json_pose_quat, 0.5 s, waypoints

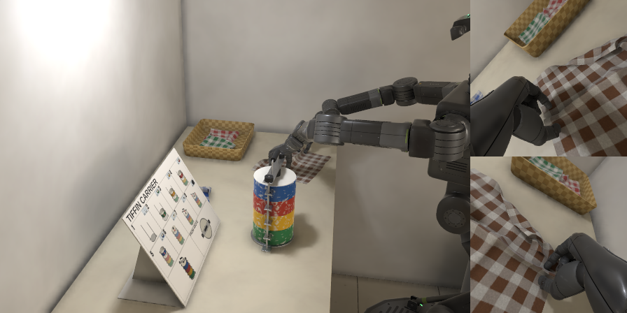R 676 -169 14, -2 6 -100, 99 17 -1, 5, tips 15 32 124, 16 60 125, 7 44 73, -10 40 65, -21 39 59. L 646 55 23, 0 -5 -100, -100 -8 0, 17, tips 15 -24 125, 15 -69 126, 6 -43 74, -10 -40 66, -21 -39 59. Base. Camera -273 1585 954, 54 -72 -44, -80 -60 0
{"right": {"position": [0.676, -0.169, 0.014], "rotation": [0.025, -0.645, -0.764, -0.018], "gripper": 0.005, "thumb": [0.015, 0.032, 0.124], "index": [0.016, 0.060, 0.125], "middle": [0.007, 0.044, 0.073], "ring": [-0.010, 0.040, 0.065], "little": [-0.021, 0.039, 0.059]}, "left": {"position": [0.646, 0.055, 0.023], "rotation": [0.020, 0.735, -0.678, 0.018], "gripper": 0.017, "thumb": [0.015, -0.024, 0.125], "index": [0.015, -0.069, 0.126], "middle": [0.006, -0.043, 0.074], "ring": [-0.010, -0.040, 0.066], "little": [-0.021, -0.039, 0.059]}, "base": [0.000, 0.000, 0.000]}

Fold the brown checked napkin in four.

{"right": {"position": [0.675, -0.170, 0.012], "rotation": [0.025, -0.645, -0.764, -0.016], "gripper": 0.007, "thumb": [0.015, 0.031, 0.124], "index": [0.016, 0.062, 0.125], "middle": [0.007, 0.044, 0.072], "little": [-0.021, 0.039, 0.058]}, "left": {"position": [0.645, 0.055, 0.013], "rotation": [0.020, 0.736, -0.677, 0.018], "gripper": 0.014, "thumb": [0.015, -0.026, 0.125], "index": [0.015, -0.067, 0.126], "middle": [0.006, -0.043, 0.075], "little": [-0.021, -0.039, 0.060]}}
